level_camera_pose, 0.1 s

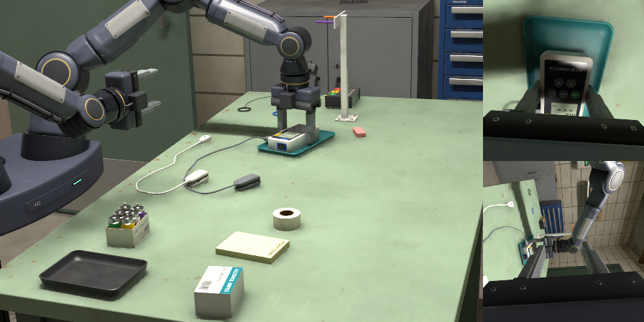R -204 391 1619, 50 0 87, 0 -100 1, 57. L 102 576 1835, -1 100 0, 80 1 -60, 65. Camera 1417, -2 33 95, 100 5 0
R449598655550500587500400501057 L526644709499600500580501440065

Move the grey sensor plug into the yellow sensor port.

L526644709499600500580501440075
